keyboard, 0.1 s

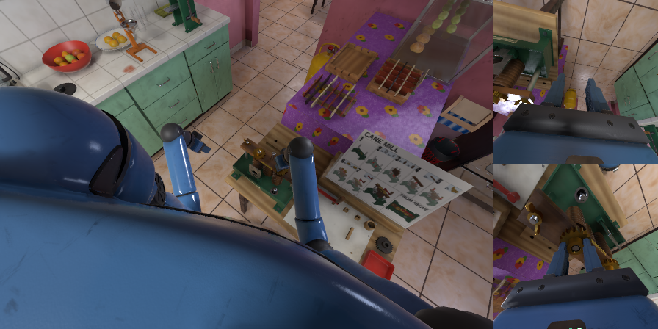R 153 701 346, -6 98 20, -95 0 -31, 30. L -200 717 456, 27 90 33, -77 0 63, 41. Base. Camera 1731, 0 89 45, 100 0 0

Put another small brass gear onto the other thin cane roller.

R> z18
